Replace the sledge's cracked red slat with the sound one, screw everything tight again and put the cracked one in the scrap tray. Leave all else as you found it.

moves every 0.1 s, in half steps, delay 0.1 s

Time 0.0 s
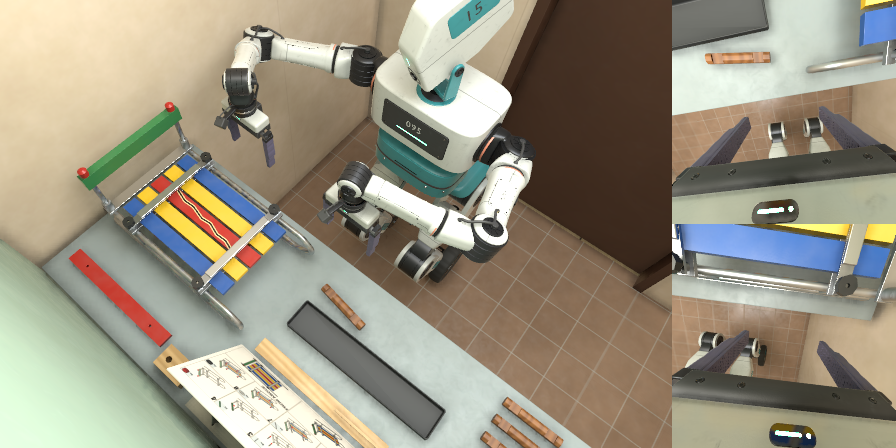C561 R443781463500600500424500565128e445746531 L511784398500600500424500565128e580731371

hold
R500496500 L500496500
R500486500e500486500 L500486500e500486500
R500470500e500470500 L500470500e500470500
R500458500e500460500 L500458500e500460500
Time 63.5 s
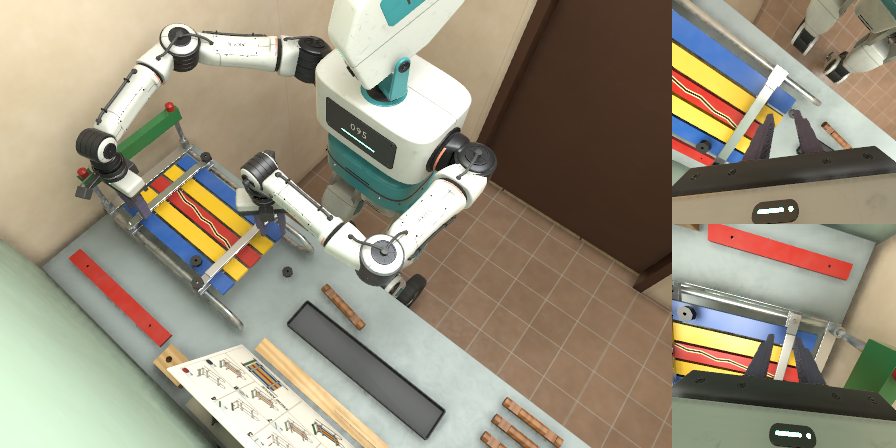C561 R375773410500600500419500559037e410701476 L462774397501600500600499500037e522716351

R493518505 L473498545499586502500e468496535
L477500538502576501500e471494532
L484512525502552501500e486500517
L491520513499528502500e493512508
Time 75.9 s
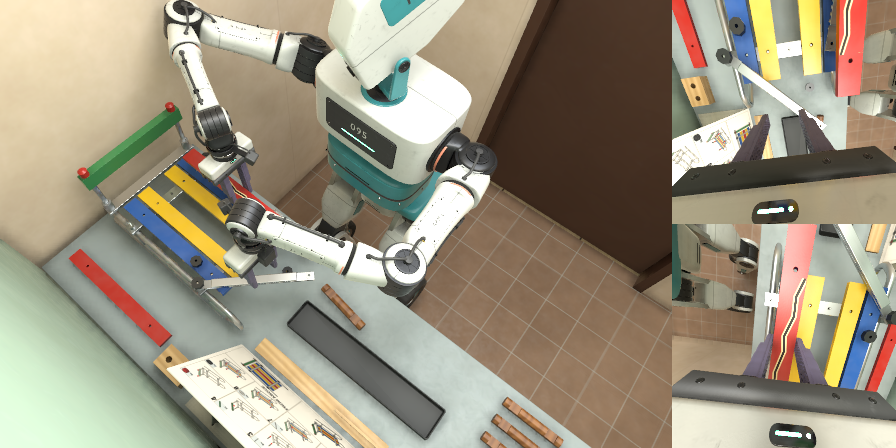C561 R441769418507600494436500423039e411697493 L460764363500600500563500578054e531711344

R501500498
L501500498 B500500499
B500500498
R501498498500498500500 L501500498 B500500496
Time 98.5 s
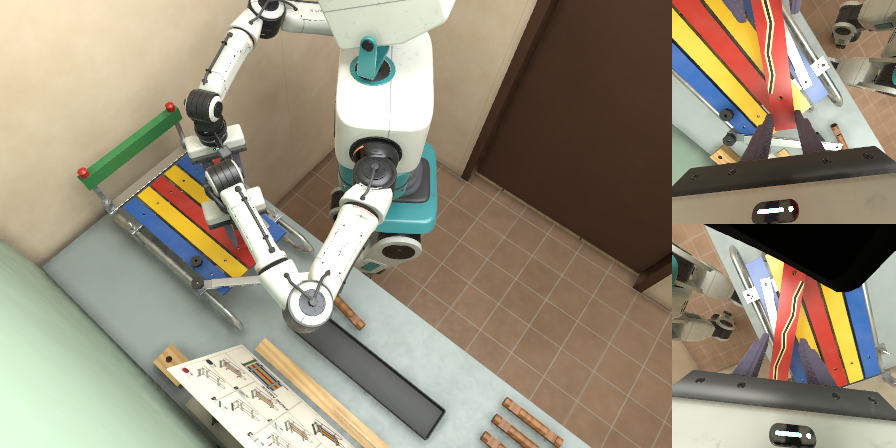C561 R433763424503600492406500466056e458696500 L446768387500600500594500535039e488719328

R500460500 L512498470
R501476498 L525496445
R500490500 L541496424
L557496415
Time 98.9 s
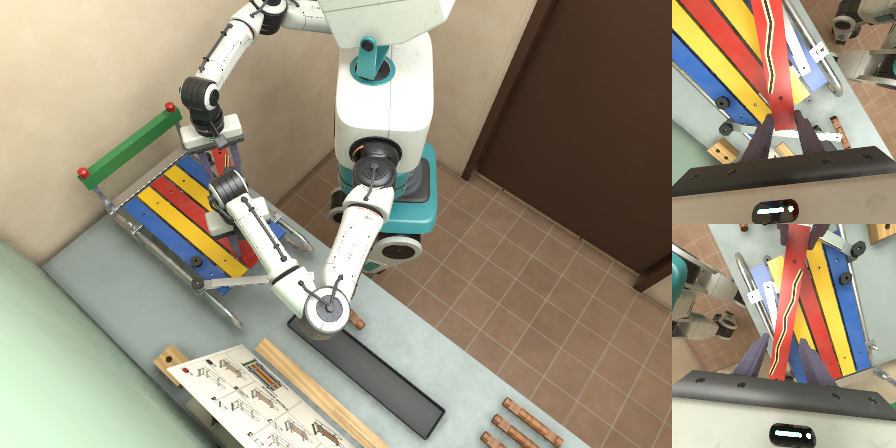C561 R433755424503600492406500466056e459693499 L450768379500600500594500535039e496718325

L571496416
L578498419
L581500421e639500505
L547500430500494500500
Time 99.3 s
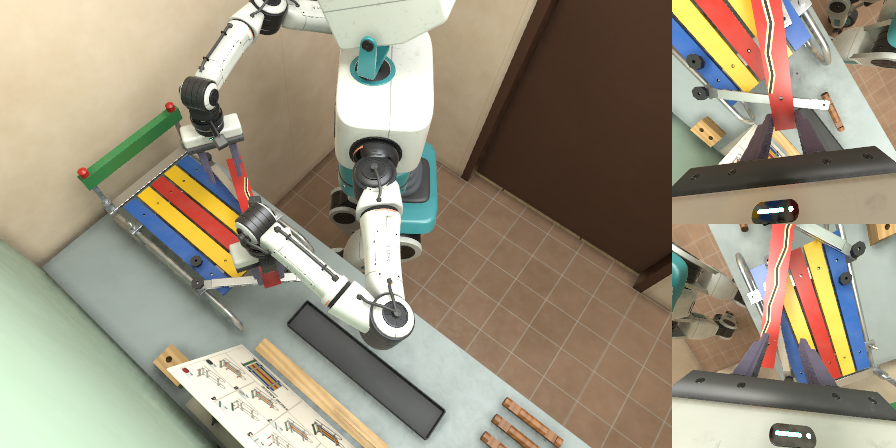C561 R433755424503600492406500466056e459693499 L466767360500600500594500535039e524716320

L487500445500486500500
L432500461499482497500
L400500480500480500500
L387498491499478502500
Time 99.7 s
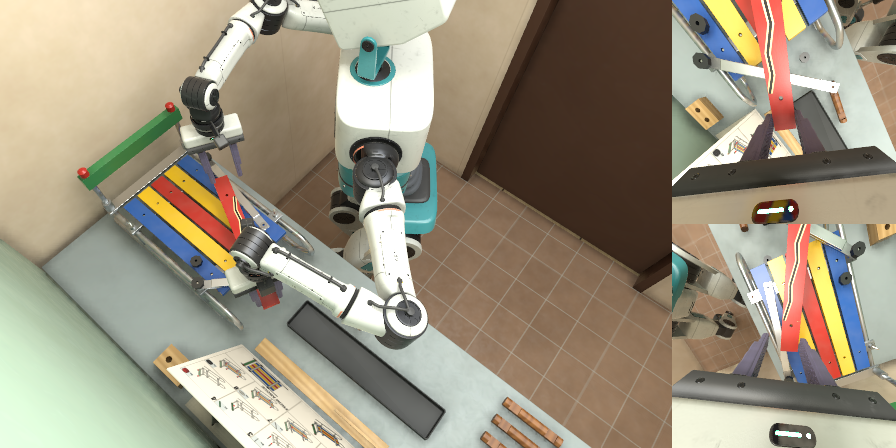C561 R433755424503600492406500466056e459693499 L461768349501600500590499544039e530716321

L382498495499478502500
L381500497501480503500
L382500495501480503500
L382498495500478504500e401502528
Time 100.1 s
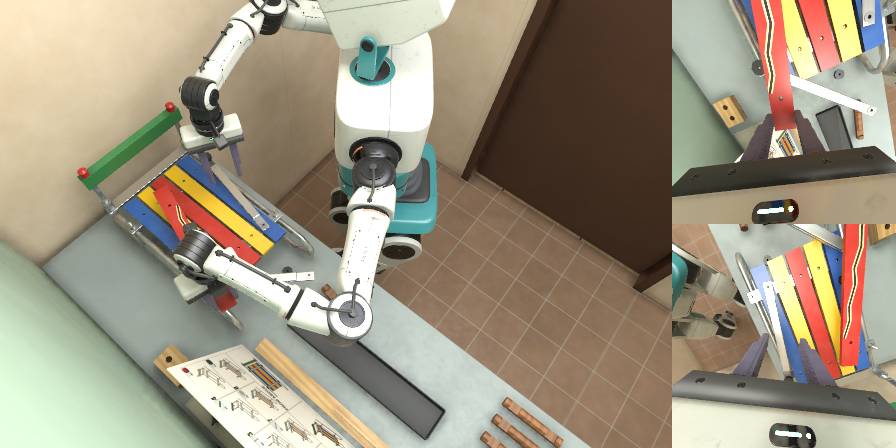C561 R433755424503600492406500466056e459693499 L435768348501600500581499558039e506718322

L382498495498478504500e401498535
L382498495498478504500e401498544
L381500497500478504500e402498554
L394518497500482504500e417498553
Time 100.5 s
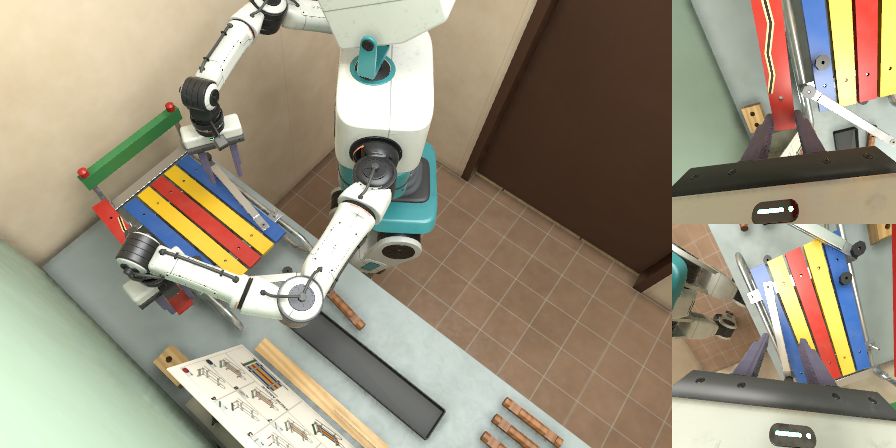C561 R433756424503600492406500466056e459693499 L410768346502600500570499571039e484719330

L417550498498486504500
L445580497498490504500
L475602500
L493612501
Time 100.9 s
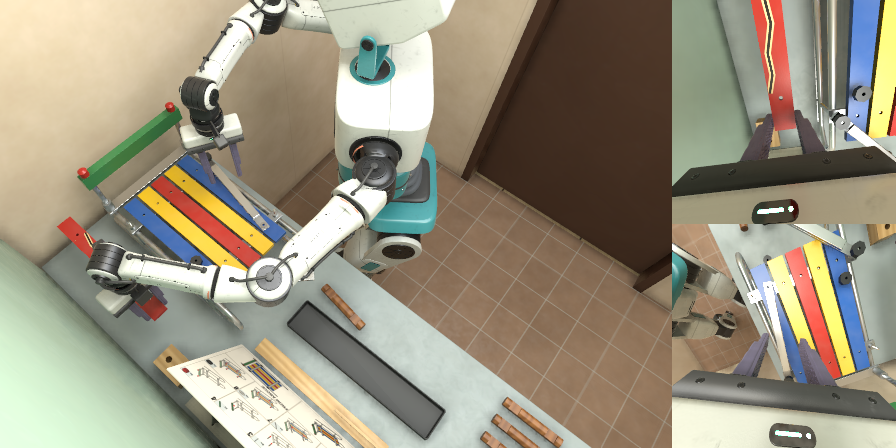C561 R433755424503600492406500466056e459693499 L395781346502600500563499577039e469721341

L499612502
L499600502
R500500500 L499582502
L499562502e503520504
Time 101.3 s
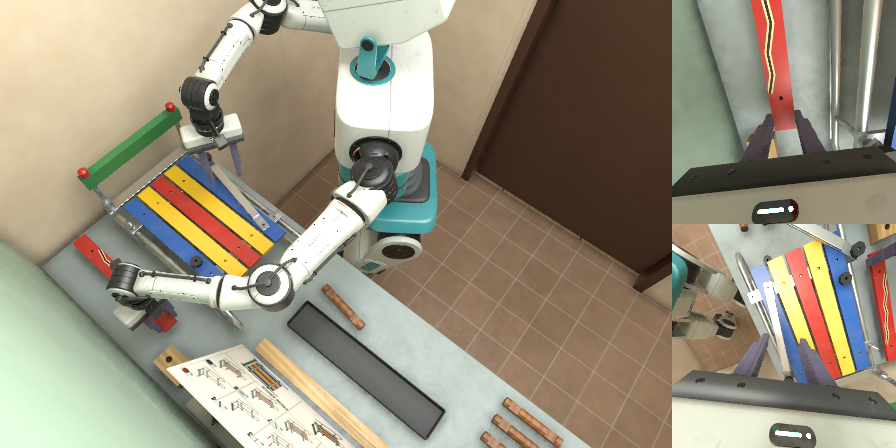C561 R433755424503600492406500466056e459693499 L395802346501600500563500577039e470730342

L499542502e499508502
L499524502
hold
L501500498
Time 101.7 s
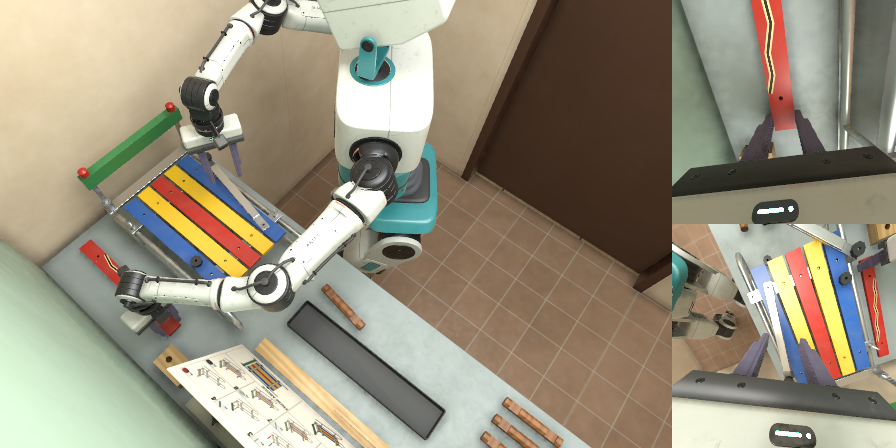C561 R433755424503600492406500466056e459693499 L395812346500600500563500577039e469733343

hold
hold
R500500500500500500476 L500500500500500500514
L500500500500500500511
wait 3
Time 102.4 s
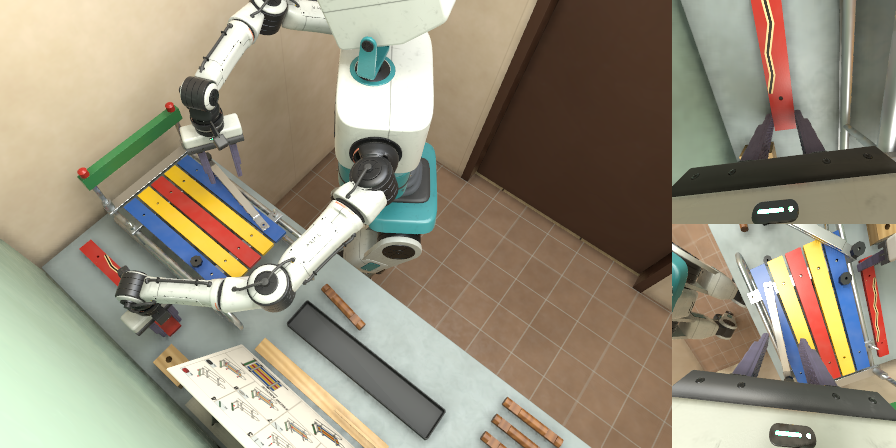C561 R433755424503600492406500466053e459693499 L395812346500600500564500577039e469733343

hold
hold
hold
hold
Re493518501
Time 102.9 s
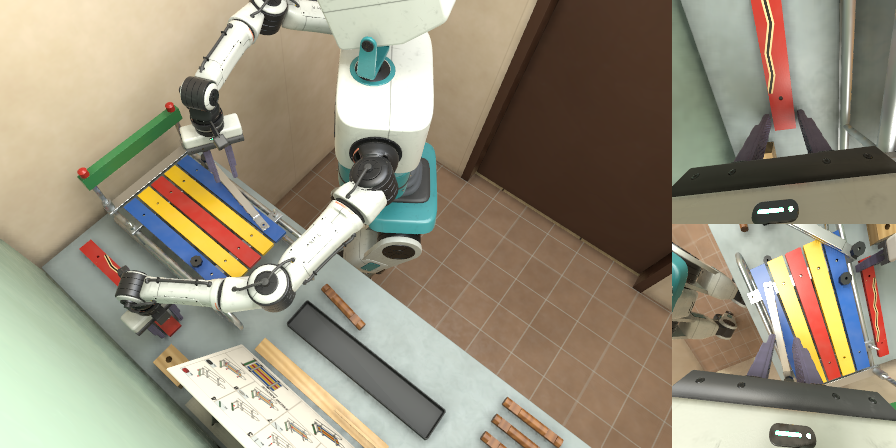C561 R433755424503600492406500466032e459693499 L395812346500600500563500577050e469733343

Re487536502
Re488538501
R503504499500496500500e491536500 L500496500
R514516496504486502500 L500476500
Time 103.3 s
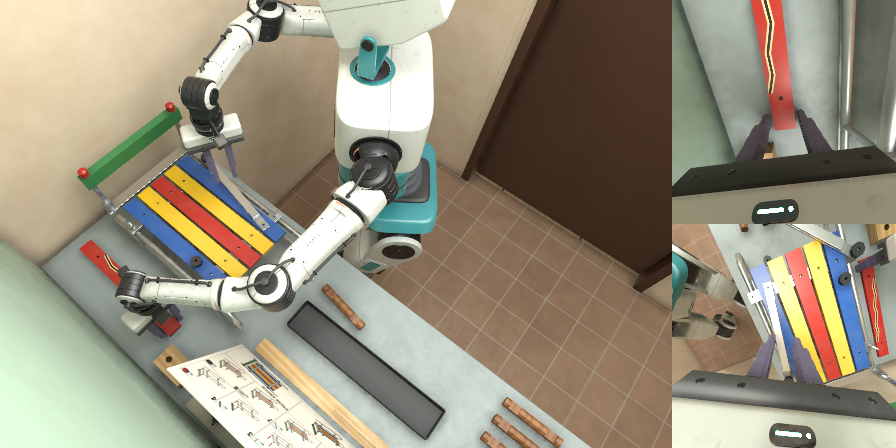C561 R433755424503600492406500465032e457699499 L395812346500600500563500577050e469733343

R524528493505476503500 L500452500
R534540491507466504500 L500428500
R539544491509462505500 L500410500
R532536492507466504500 L500400500
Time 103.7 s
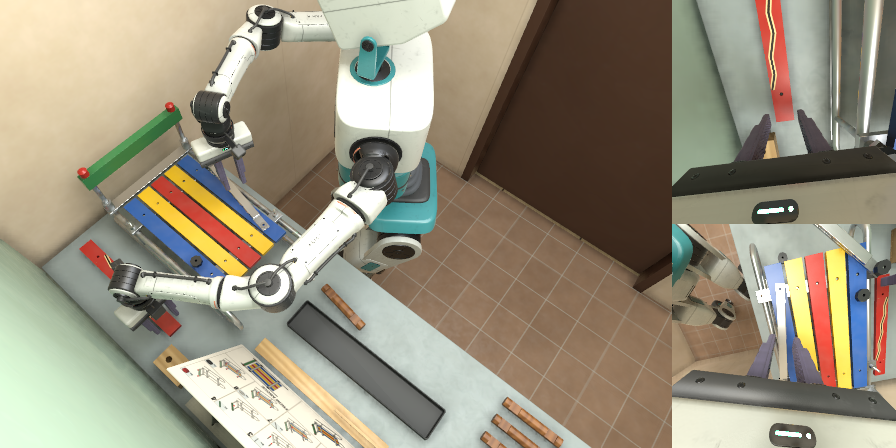C561 R439762423502600497415500447032e457703498 L395800346500600500563500577050e470730341

R522524494505476503500 L503396499
R511512497 L504396502
L517404502500504500482
R500500500500500500500 L551432507500510500500
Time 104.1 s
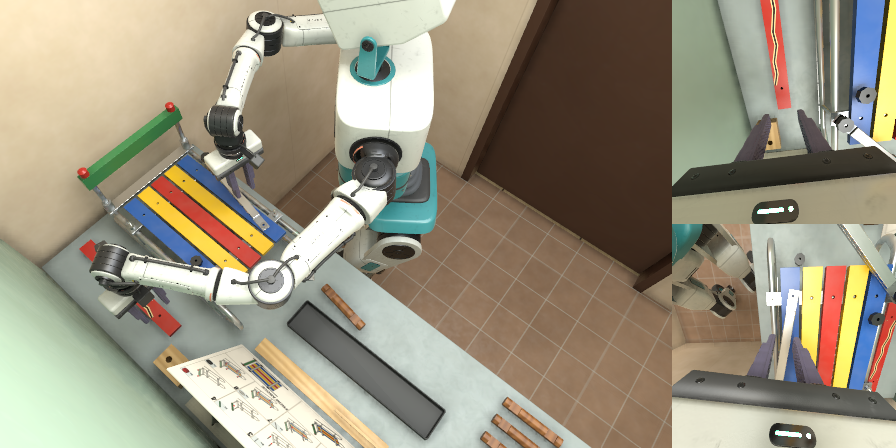C561 R443767421500600500424500435032e457706495 L395780346500600500563500577050e470722340

L584460509501514498500e566488449
L601480511501518498500e581492446
L606490514501520498500
L607496513501520498500
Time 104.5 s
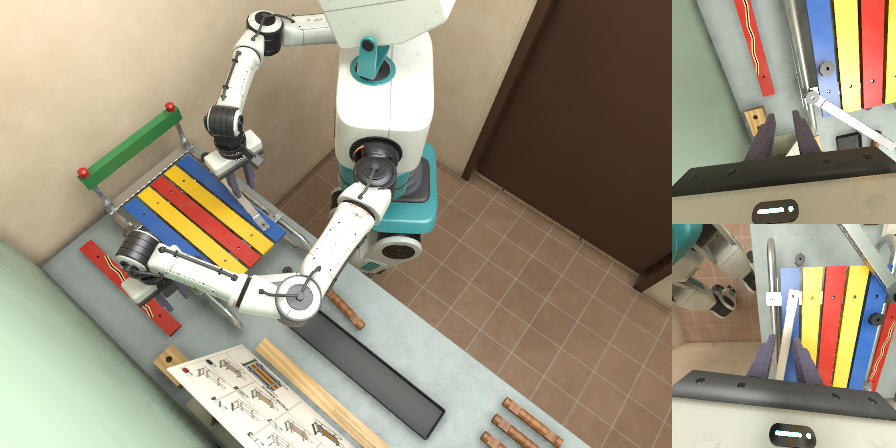C561 R443767421500600500424500435032e457706495 L414768348499600499572501569032e483719331

L607496513502520496500
L608496515502520496500
L606496514502518496500
L600496513502518496500
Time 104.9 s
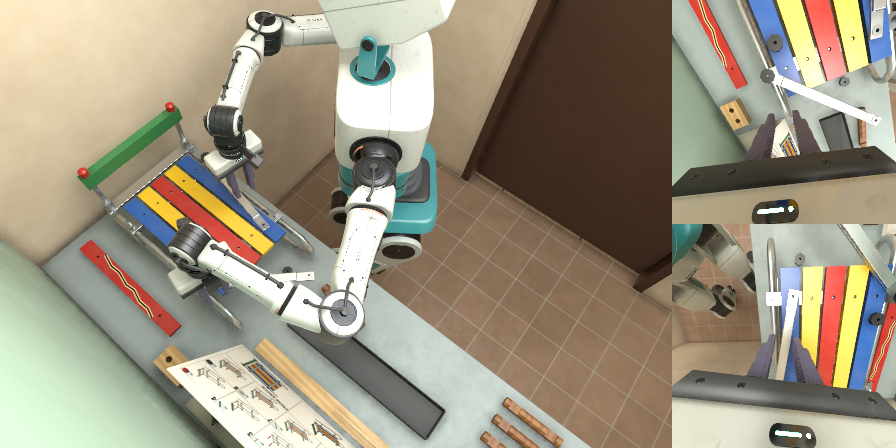C561 R443767421500600500424500435032e457706495 L437767351499600499582501558032e502718323

L587496511502516496500
L566498508502512496500
L542500507503508499500
L520500504
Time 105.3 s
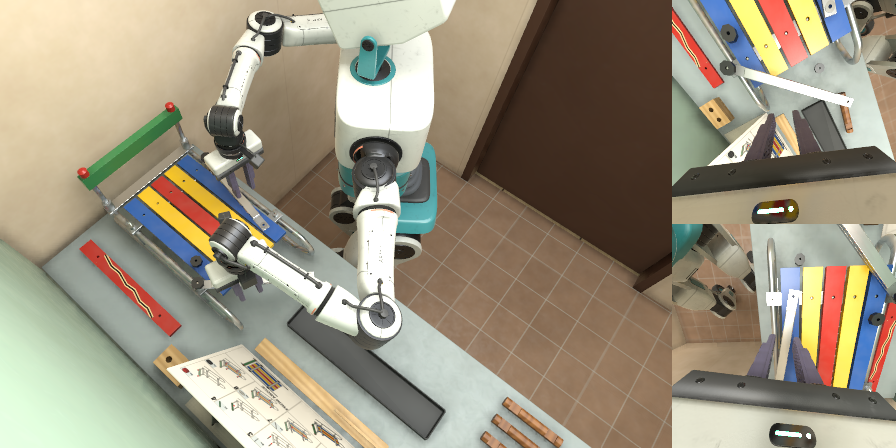C561 R443767421500600500424500435032e457706495 L454766352499600499587501549032e519716320

L506500501501502498500
hold
hold
hold
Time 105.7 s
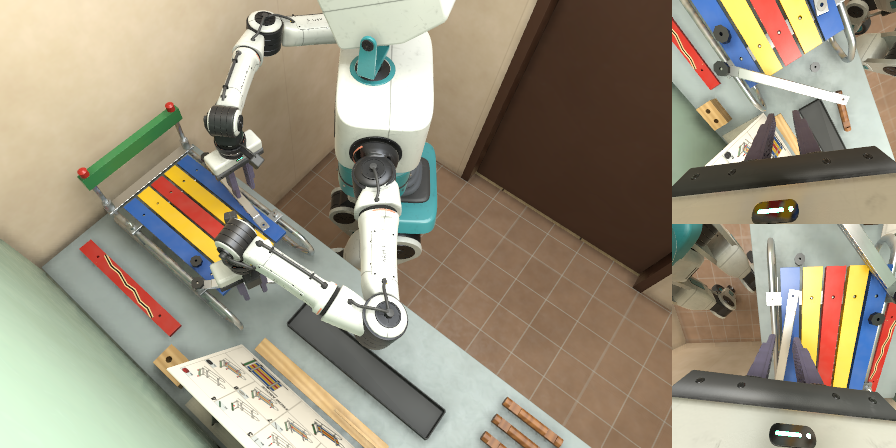C561 R443767421500600500424500435032e457706495 L455766353500600500588500548032e521716320

R499500502 L497500501
B500500502
R499500502 L499500502 B500500503
L499500502 B500500504
R500500504500502500500 L495500504 B500500505
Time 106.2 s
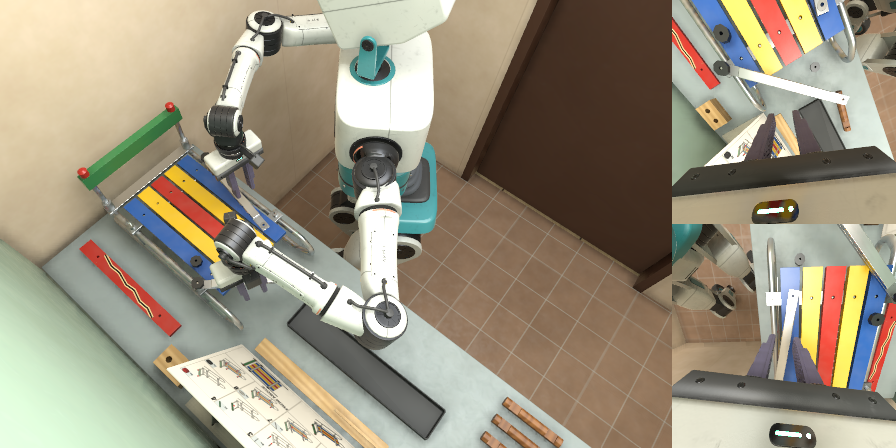C561 R443767421500600500424500435032e457706495 L455766353500600500588500548032e521716320

R499500506 L494500503500502500500 B500500506
R497500505500502500500 L493500505 B500500507
R496500507500502500500 L492500507500502500500 B500500508
R497500510500502500500 L492500507500502500500 B500500509
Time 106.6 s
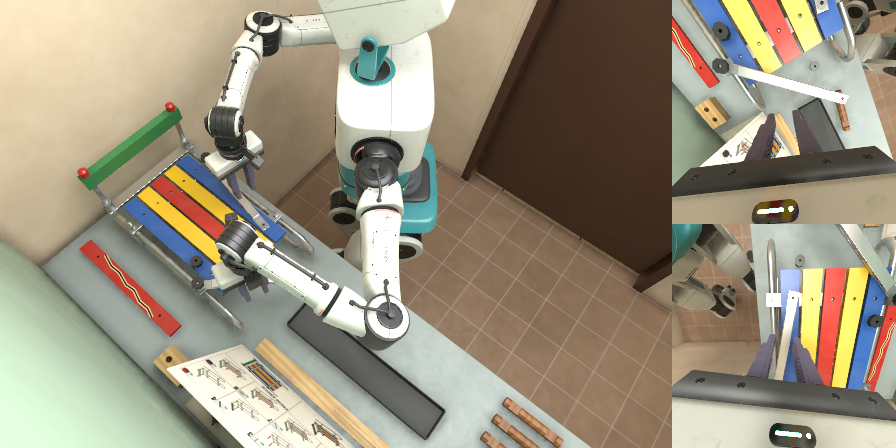C561 R443767421500600500425500434032e456706494 L456766352500600500587500548032e522716320

R496500512500504500500 L489500508500504500500 B500500509
R496500512500504500500 L488500509 B500500510
R494500511500504500500 L485500510500504500500 B500500512
R493500512500504500500 L485500510500504500500 B500500513
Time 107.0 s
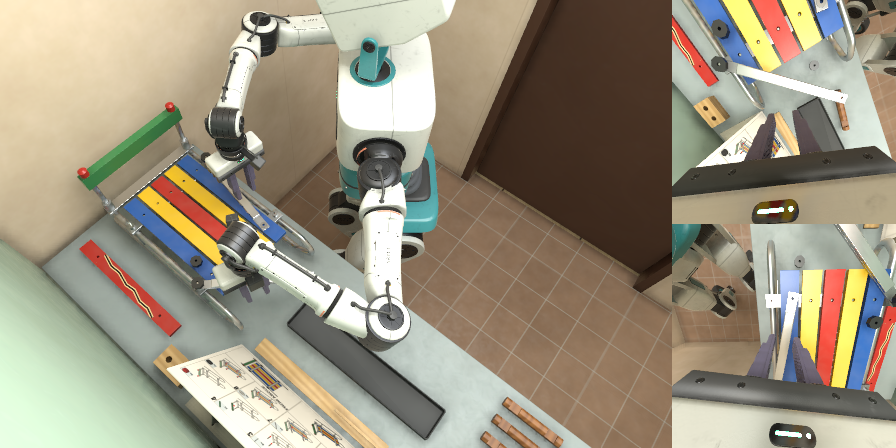C561 R443767420500600500425500434032e454706494 L457766352500600500587500549032e523717320

R495500513500504500500 L484500512500504500500 B500500513
R496500516500504500500 L483500514500504500500 B500500514
R493500517500504500500 L481500515500506500500 B500500515
R492500519500506500500e496494520 L480500516500506500500 B500500516
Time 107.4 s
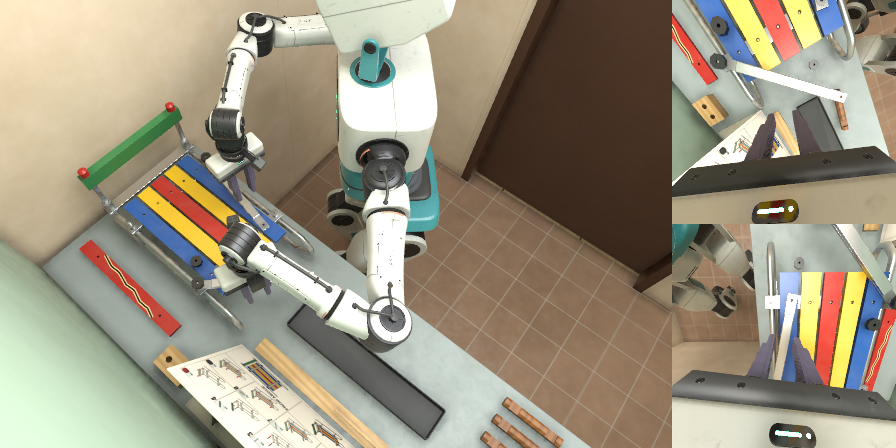C561 R444767419500600500426500433032e451706494 L458766351500600500587500550032e523717319

R491500520500506500500e496490520 L480500516500506500500 B500500517
R491500520500506500500e495496518 L477500517500506500500 B500500518
R493500521501506498500 L474500518500506500500 B500500518
R492500523501506498500 L474500518500506500500 B500500519
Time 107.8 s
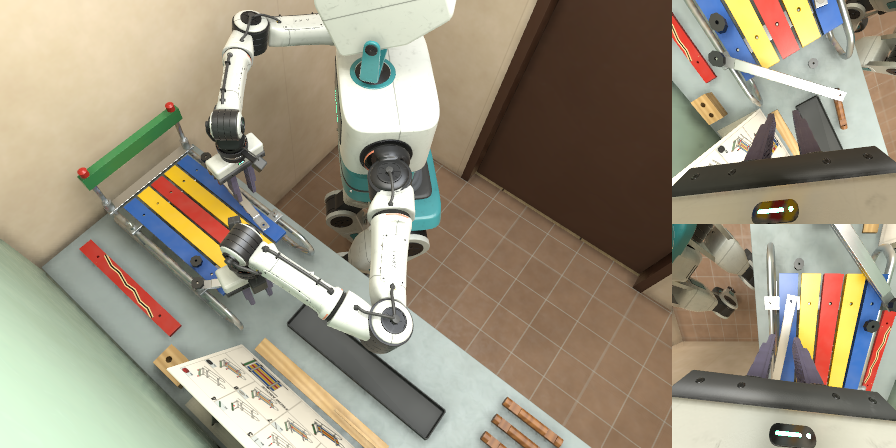C561 R444767419499600500426499433032e448705494 L459766350500600500586500550032e524718319

R489500524500508500500 L473500520499508502500e470498502 B500500519
R491500525500508500500 L473500520499508502500e470496502 B500500520
R491500525500508500500 L472500521500508500500e466498504 B500500521
R491502525500508500500 L471502523500508500500 B500500522
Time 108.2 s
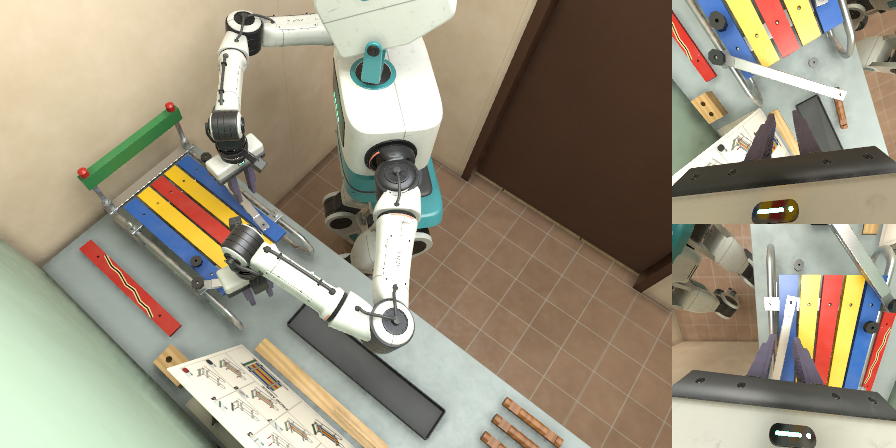C561 R444767418500600500426500433032e444704493 L459766350500600500586500551032e525718319

R488500526500508500500 L471500523500508500500 B500500522
R489500528500508500500 L470500522502508501500 B500500522
R489500528500508500500 L467500523502508501500 B500500522
R487500527501508498500 L467500523500508500500 B500500523
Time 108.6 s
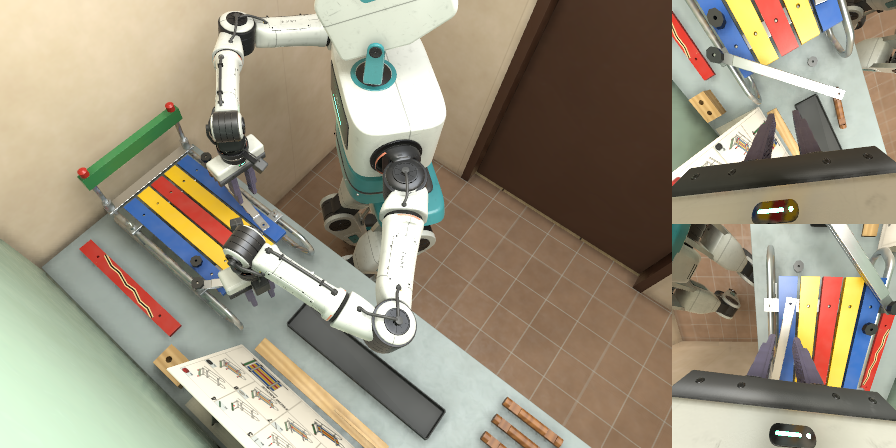C561 R444767418500600499427499432032e440705493 L460766349500600500586500551032e526719319

R489500528503508499500 L469500524500508500500 B500500524
R488500530502510501500 L469500524500508500500 B500500524
R488500530500510500500 L466500525499510502500e459496508 B500500524
R488500530500508500500 L465500527499510502500e461494509 B500500524
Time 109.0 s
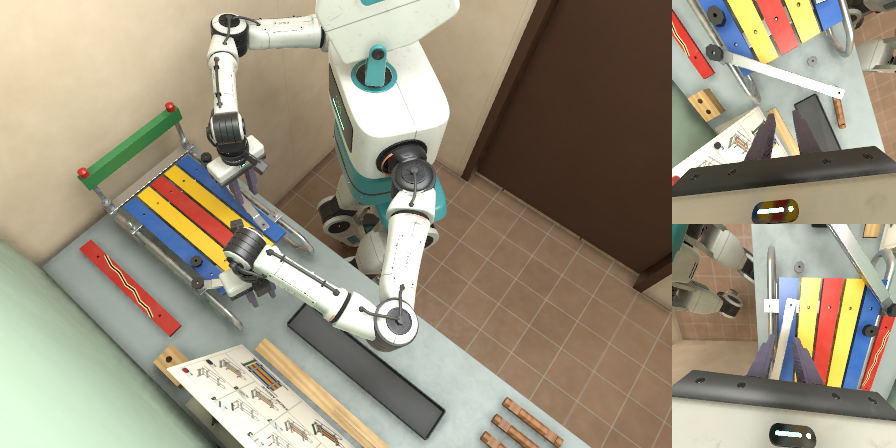C561 R445767417500600500427500432032e436705492 L461766349500600500585499552032e527720320

R487500532500508500500 L465500527500510500500 B500500525
R486498531500510500500 L465500527500510500500 B500500525
R486500529500510500500 L465500527500508500500 B500500525
R487500532501510498500e494494533 L463500526500508500500 B500500525
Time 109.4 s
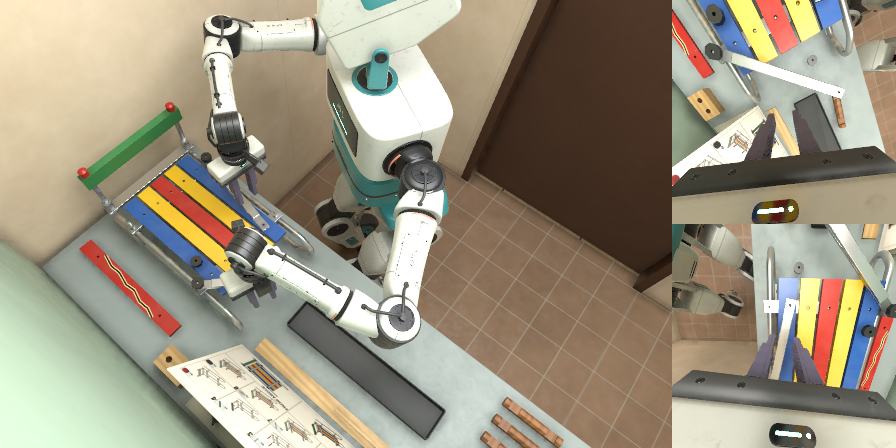C561 R445767417500600500427499431032e432706491 L461766349500600500585500552032e528719321

R487500532501510498500 L463500526500510500500 B500500525
R487500532500510500500 L462500527501510503500 B500500525
R487500532500510500500 L462500527501510503500 B500500524
R487500532500508500500 L464500528500510500500 B500500524
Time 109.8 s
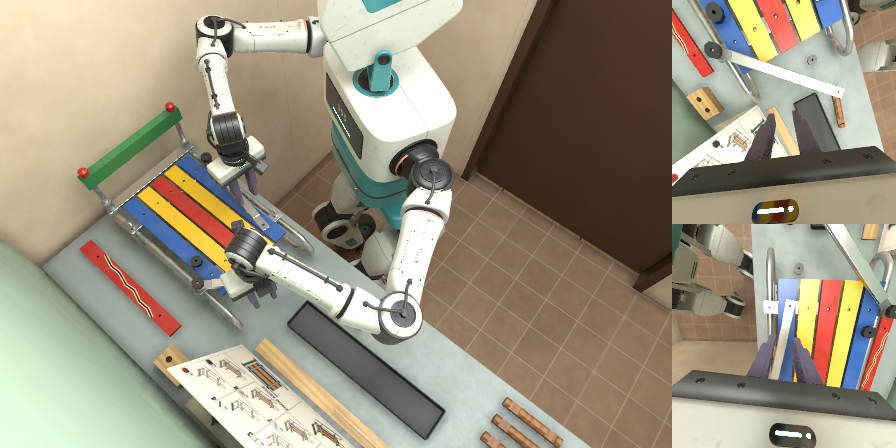C561 R445767416500600500427500431032e427705490 L461766348500600500585500553032e529719323

R487500532502508501500 L465500527500510500500 B500500525
R486500531502510501500 L464500524500510500500 B500500525
R486500529500510500500 L464500524499510502500 B500500524
R487500532500510500500 L465500527499508502500 B500500523
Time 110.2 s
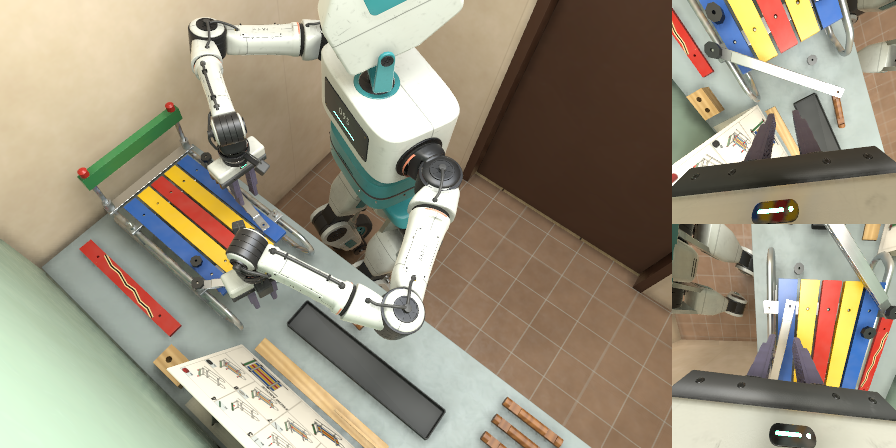C561 R445767416500600500428500431032e423705488 L461766348500600500585500553032e530719325

R487500532500510500500 L464500528500508500500 B500500523
R488500530501508498500 L465500527500510500500 B500500523
R486500529501508498500 L467500523500510500500 B500500523
R486500529502510501500 L467500523500508500500 B500500523
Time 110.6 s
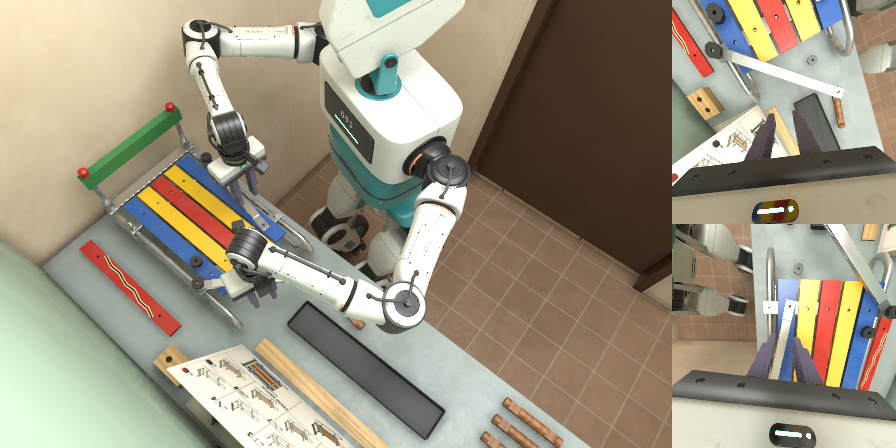C561 R445767416500600499428499431032e420706487 L461766348500600500585500553032e531719328

R488500530502510501500 L467500523500508500500e469490515 B500500522
R488500530500508500500 L467500523499508502500 B500500521
R489500528500508500500e496494532 L466498525499508502500 B500500521
R487500527500508500500 L469500524500510500500 B500500520
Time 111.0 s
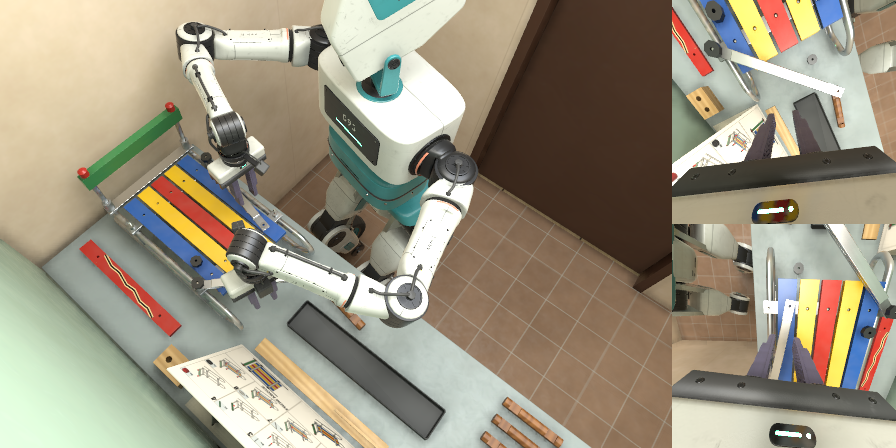C561 R445767416500600500428500431032e416707486 L461766348500600500585500553032e532717331

R488500526500508500500 L471500520500508500500 B500500519
R488500526501508498500 L470500522502508501500 B500500519
R491500525501508498500 L470500522501508503500 B500500518
R491500525500508500500 L473500520499506502500 B500500517
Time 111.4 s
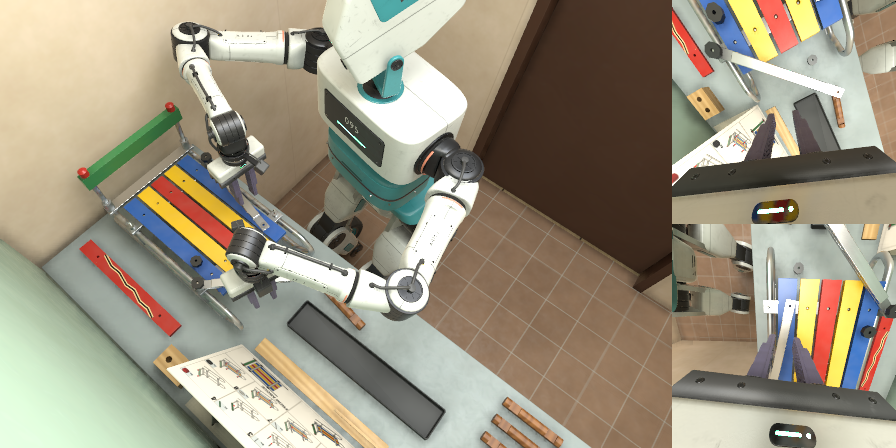C561 R445767416500600500428500431032e414706485 L461766348501600500585500553032e532717334

R489500524502506501500 L473500520500506500500 B500500517
R490500522502506501500 L474500518500508500500 B500500516
R491500520500506500500 L475500516500508500500 B500500515
R491500520500506500500 L477500517500506500500 B500500514
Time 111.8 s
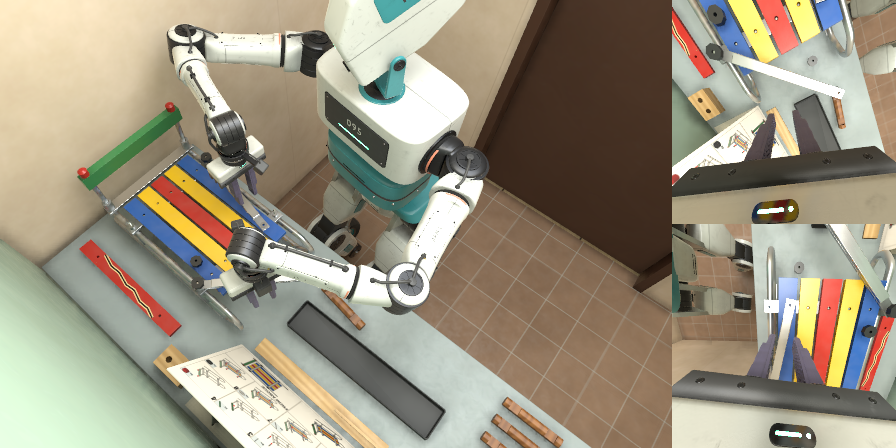C561 R445767417500600500427500431032e412707484 L461766349500600500585500552032e533717337

R491500520500506500500 L477500517500506500500 B500500513
R492500519500506500500 L478500515499506502500 B500500512
R493500517500506500500 L481500515499504502500 B500500512
R494500515500504500500 L483500514500504500500 B500500511
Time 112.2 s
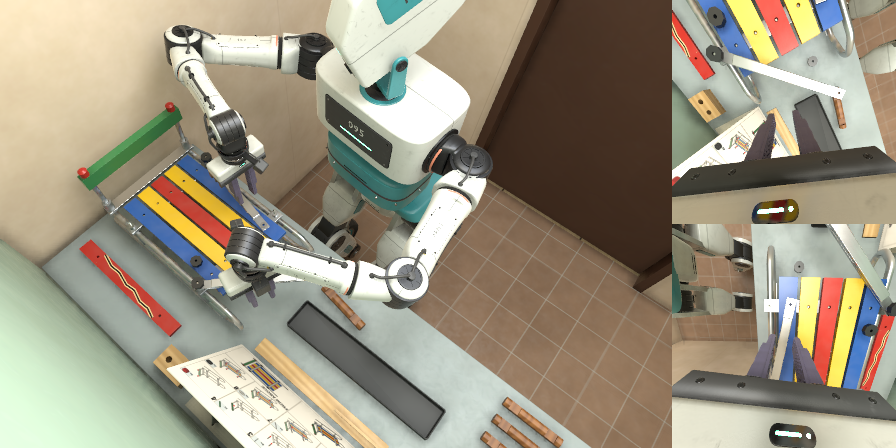C561 R444767417500600500427500432032e410707484 L460766349500600500586500552032e533716340

R494500515500504500500 L483500511500504500500 B500500510
R494500515500504500500 L484500509500504500500 B500500509
R493500512500504500500 L485500510500504500500 B500500508
R494500511500504500500 L487500511500504500500 B500500506
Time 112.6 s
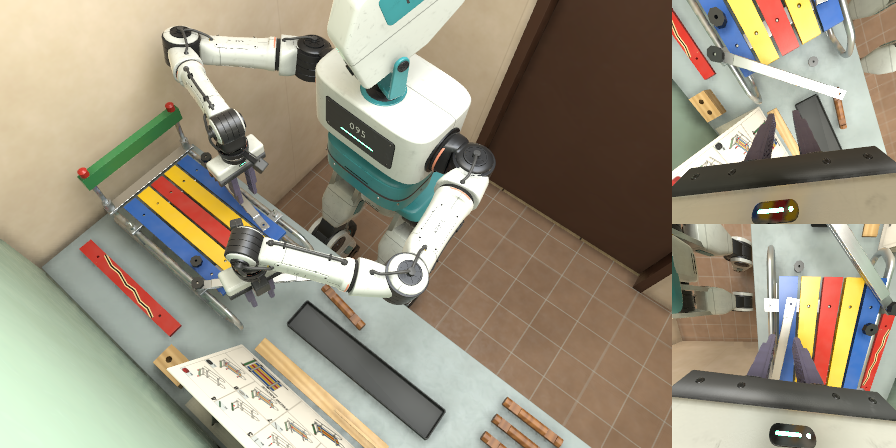C561 R444767418500600500427500432032e409708484 L460766349500600500586500552032e533716342

R497502510 L488500509 B500500505
R497500510502502501500 L489500508500502500500 B500500505
R496500507 L493500505500502500500 B500500504
R497500505500502500500 L495500504500502500500 B500500502
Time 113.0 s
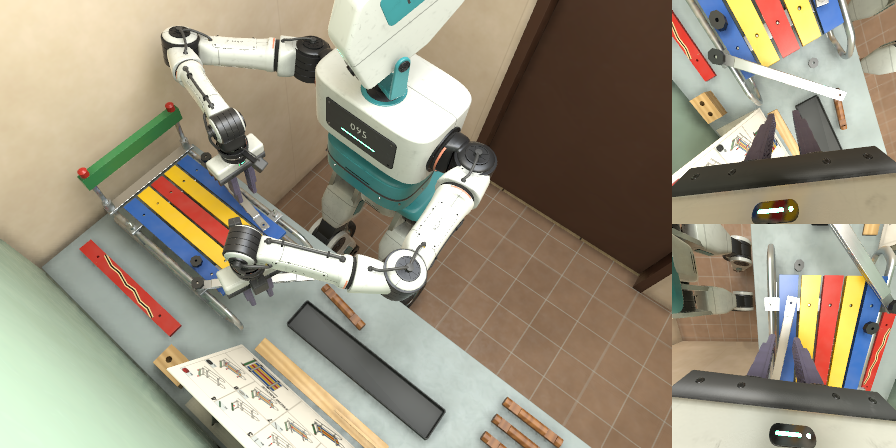C561 R444767418500600500427500432032e408708484 L459766350500600500586500551032e532716343

R499500506 L493500505500502500500 B500500501
R500500504501502498500
R499500502 L496500503
R499500502
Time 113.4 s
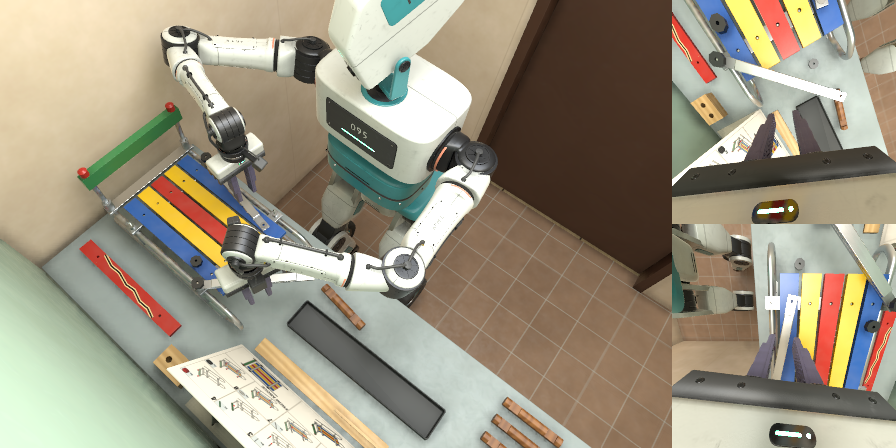C561 R444767419500600500426500433032e408708484 L458766351500600500586500550032e531716344

L499500502499502502500
hold
L500500500500500500500
hold
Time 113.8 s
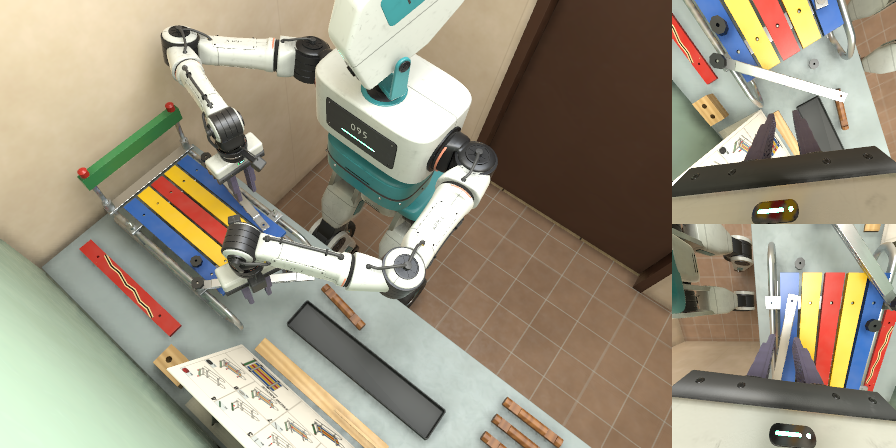C561 R444767419500600500426500433032e408708485 L458766351500600500587500550032e531716344

hold
hold
R509504487500502500500 L506500506500520500500
R518512471 L514502512500542500500
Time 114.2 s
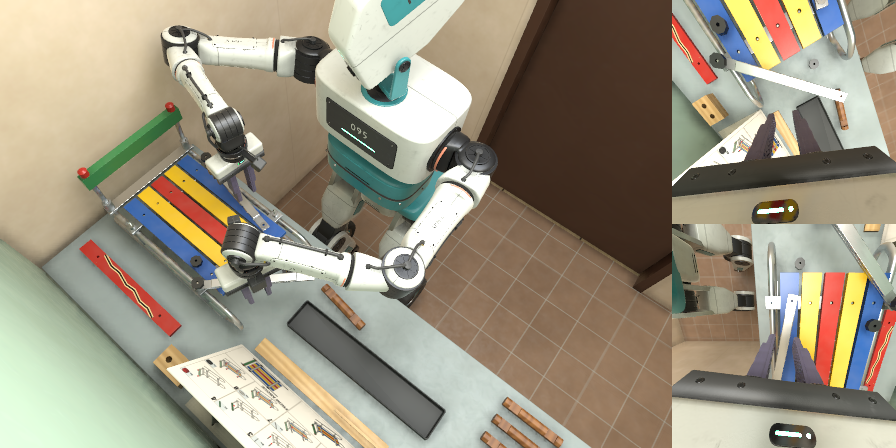C561 R444767419500600500426500433032e408708485 L458766351500600500588500548032e531716344

R524526465500504500500 L522504519500566500500
R523538467 L525504525500584500500
R513540480 L529504530500594500500
R504534493 L531504531501598498500e523484487
